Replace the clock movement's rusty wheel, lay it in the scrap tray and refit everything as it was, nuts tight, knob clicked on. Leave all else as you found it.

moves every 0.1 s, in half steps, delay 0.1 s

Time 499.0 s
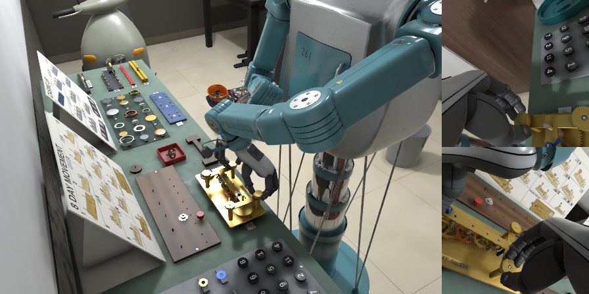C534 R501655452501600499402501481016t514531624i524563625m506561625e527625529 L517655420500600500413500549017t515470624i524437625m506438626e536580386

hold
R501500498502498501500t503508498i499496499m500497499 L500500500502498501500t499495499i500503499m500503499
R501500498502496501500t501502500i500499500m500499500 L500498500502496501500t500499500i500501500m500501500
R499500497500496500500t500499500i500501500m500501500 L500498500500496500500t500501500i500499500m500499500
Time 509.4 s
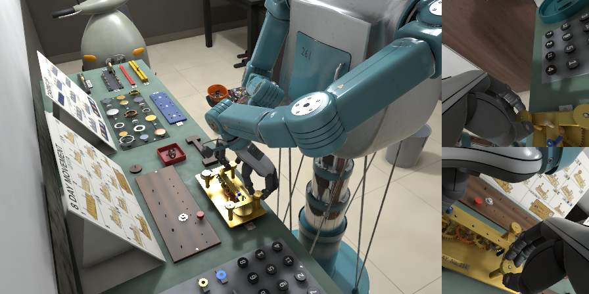C534 R501655452500600500402500481015t511531623i524561625m506562625e524624529 L517655421500600501412500548015t521468624i524436625m505441624e538582386

hold
Rt510518494
hold
Rt508514496i498494498m500492497 Lt494487495i499509497m501503498
R499500497502498501500t502505499i499498499m500497499 L500498493499500502500t497495499i500503499m500501499
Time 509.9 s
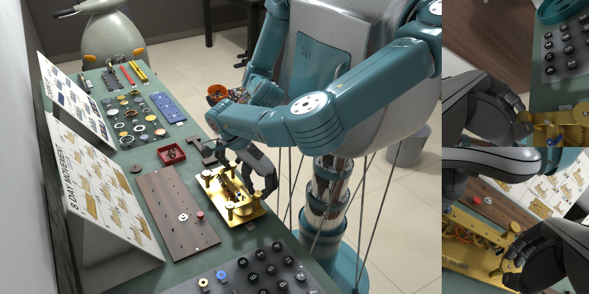C534 R501655452500600500402500481015t512531623i524561625m506561625e525624529 L517655421501600501413501549015t521468624i524436626m505441624e538582386

Rt499500500i500501500m500501500 L500498493499498502500t500501500i500499500m500499500
R499500497500496500500t500499500i500501500m500501500 L498498492499496502500t500501500i500498500m500498500
R501500498500490500500t500499500i500502500m500502500 L499498494499490502500t499501500i500498500m500497500
R501500498500460500500t501498500i500503500m500502500 L499498494499460502500t499502500i500497500m500496500
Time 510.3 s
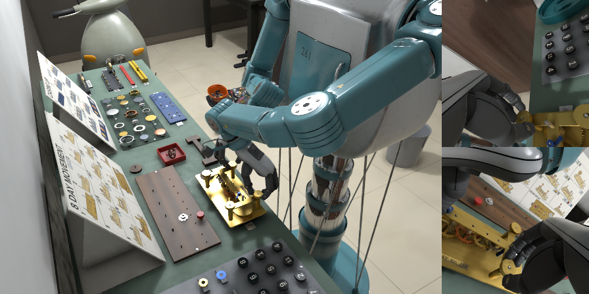C534 R501655452500600500402500478019t510529624i524563625m506563625e524624529 L517655421500600500412500547018t522471624i524435625m505440624e538582386

R498500499500428500500t501497500i500504500m500504500e444470563 L498500496500426500500t498504500i500496500m500494500e516508477
R499500502498410499500t501496499 L498500499500408500500t496505500m501493500
R499500502498406499500t501498500m500503500 L499500502500406500500t496503500m501494501
R500500500498406499500t502499501i500501501m500502500 L502502501500406500500t496501500m501497501
